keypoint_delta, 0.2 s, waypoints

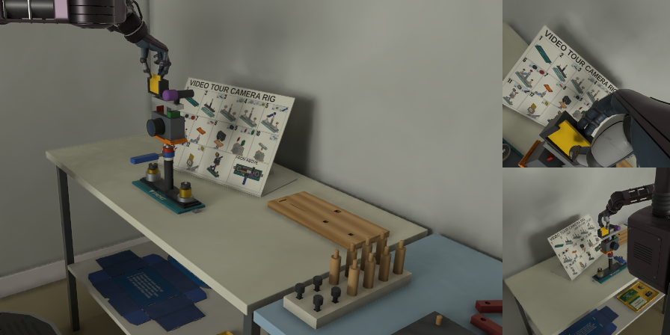R -254 292 1529, 5 100 -2, 77 -3 64, 21, tips 13 22 104, 19 57 105, 6 56 105, -9 35 50, -18 33 47. Base. Camera 636, 1 34 94, 100 -3 0

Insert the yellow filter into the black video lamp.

R500500500497500497504500503t500499501i501499500m500500500r500499504l501500501 B500500500
